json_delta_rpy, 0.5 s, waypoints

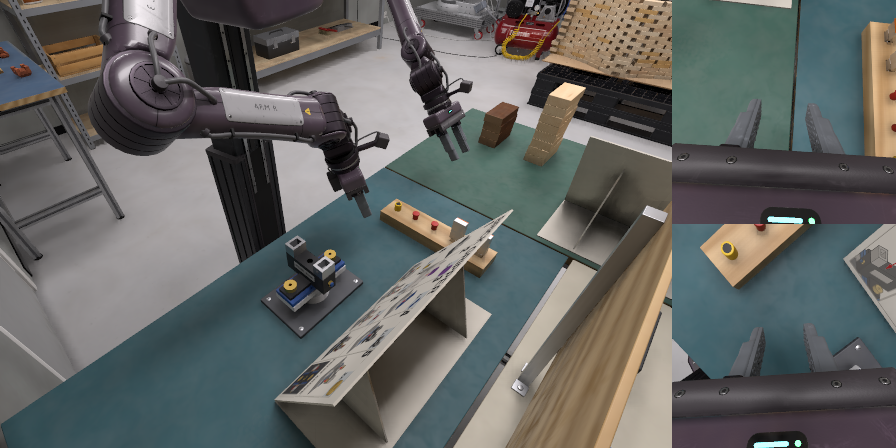R 333 -67 921, 27 21 -94, 69 -73 3, 40. L 454 239 936, 63 -14 -77, -20 -98 1, 46. Base. Camera 620 -633 1455, -39 61 -68, 85 53 -2

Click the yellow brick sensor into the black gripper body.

{"right": {"position": {"x": 21.8, "y": 115.6, "z": -44.7}, "rotation": {"roll": 14.6, "pitch": -12.3, "yaw": -11.6}}, "left": {"position": {"x": -0.2, "y": 0.0, "z": -0.2}}, "base": {"forward": -0.1, "left": 0.1, "turn_left": 0.0}}
